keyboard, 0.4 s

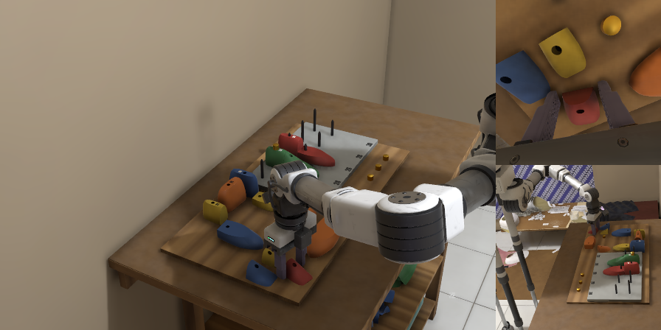R 56 902 1012, 0 100 0, 73 0 68, 49. Base. Camera 928, -2 54 84, 100 4 0

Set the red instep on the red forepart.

> x20
